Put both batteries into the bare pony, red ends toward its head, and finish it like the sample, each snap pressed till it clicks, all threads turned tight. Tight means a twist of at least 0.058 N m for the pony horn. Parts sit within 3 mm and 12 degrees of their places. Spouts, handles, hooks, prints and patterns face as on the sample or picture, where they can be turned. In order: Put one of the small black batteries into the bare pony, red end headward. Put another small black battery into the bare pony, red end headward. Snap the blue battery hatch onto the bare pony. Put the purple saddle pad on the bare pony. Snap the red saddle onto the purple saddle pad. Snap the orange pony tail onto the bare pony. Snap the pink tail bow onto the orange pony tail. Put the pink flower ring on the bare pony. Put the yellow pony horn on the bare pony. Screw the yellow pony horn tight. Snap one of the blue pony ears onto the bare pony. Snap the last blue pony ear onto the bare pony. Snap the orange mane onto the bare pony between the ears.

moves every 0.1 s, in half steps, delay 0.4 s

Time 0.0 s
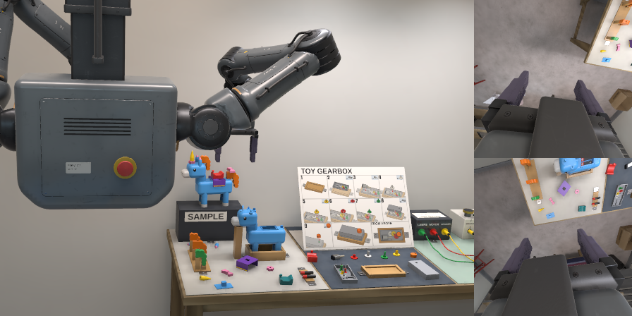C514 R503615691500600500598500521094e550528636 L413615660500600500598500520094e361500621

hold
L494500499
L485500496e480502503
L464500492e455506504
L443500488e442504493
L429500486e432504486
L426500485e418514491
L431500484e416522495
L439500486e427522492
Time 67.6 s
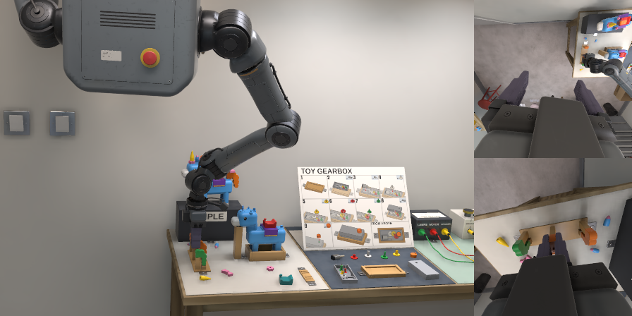C514 R475694718500600500480500598013e537588692 L408564731500600500600500498094e346455708

R581408479
R605420481
R617434489
R624450502
R628462519500498500500
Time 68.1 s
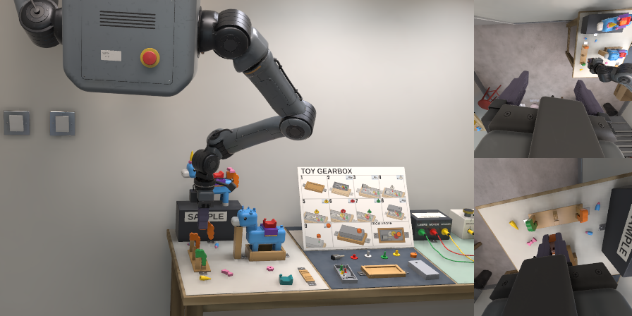C514 R485673715500600501479499598013e552578689 L408564731500600500600500498094e346455708

R625474538
R622484551
R613502564
R604518572500498500500
R581538574
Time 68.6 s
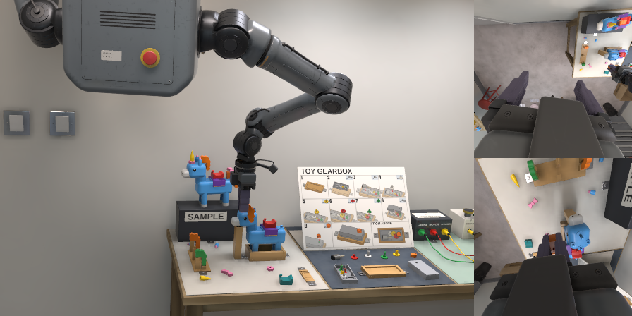C514 R519660718500600500478500598013e571555678 L408564731500600500600500498094e346455708

R559556563
R533564541
R516560519
R503542505
R500522500
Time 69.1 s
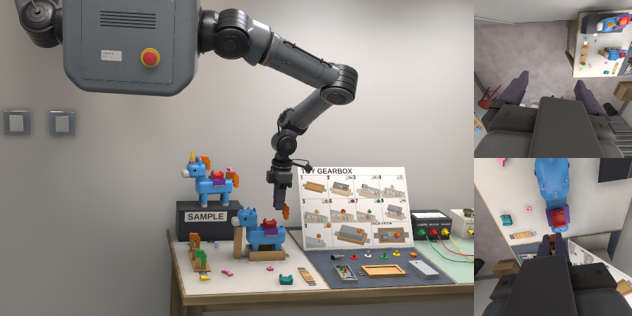C514 R544667736499600500477500597013e571555682 L408564731500600500600500498094e346455708

R502508501
R500506500
hold
R498502499
R500502500
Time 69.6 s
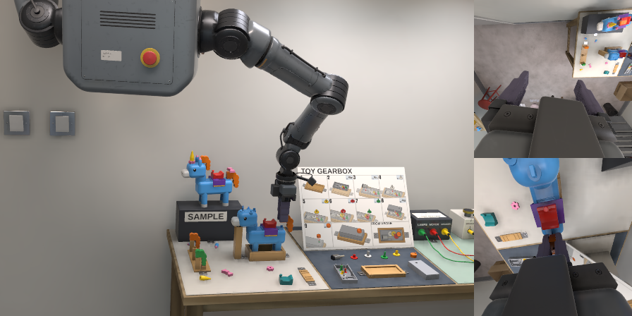C514 R546677739500600500477500597013e567561684 L408564731500600500600500498094e346455708

hold
hold
hold
hold
R500504500
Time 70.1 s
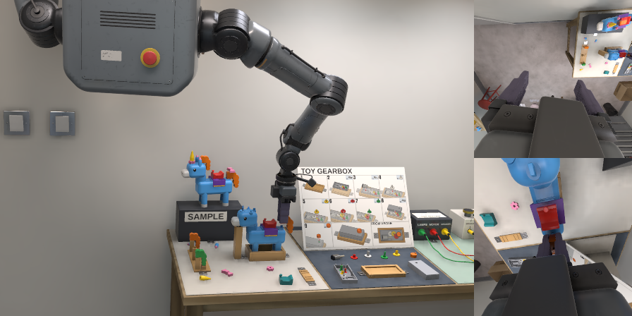C514 R546678739500600500477500597013e566561685 L408564731500600500600500498094e346455708

R500508500
R500508500
R500508500
R500510500
R500510500
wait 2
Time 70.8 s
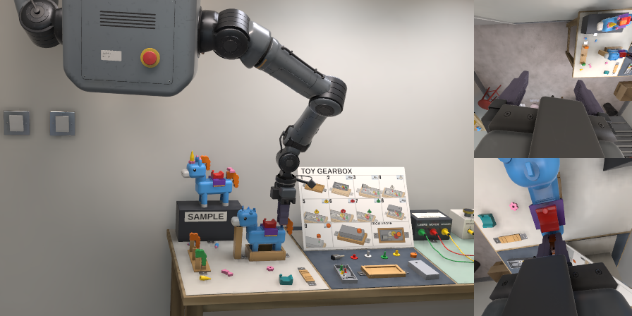C514 R546680739500600500478500597013e566562685 L408564731500600500600500498094e346455708

R500500500
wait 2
R498504499
R498510496
R496514492498500499500
R495520488
R493524484498500499500
